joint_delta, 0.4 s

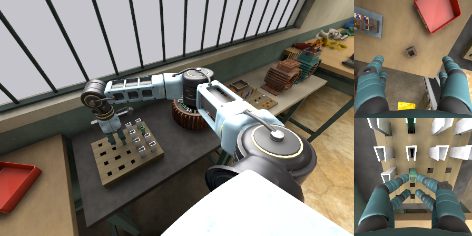R joints 80 38 -85 87 -98 88 66, 522 -169 96, 0 0 -100, -96 29 0, 12, tips 19 -14 131, 19 14 132, -19 12 131, -19 -13 131. L joints 120 52 -108 86 -72 97 -57, 511 295 287, 0 0 -100, 0 -100 0, 112, tips 19 66 131, 19 -66 131, -19 -66 131, -19 66 131. Torso joints 646. Base. Head -49 46. Camera 107 -60 587, 45 -52 -72, -75 -66 0

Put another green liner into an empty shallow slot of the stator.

R500500500500500500500501t500499500i500500499m500492501r500508501 B500500500 E501500
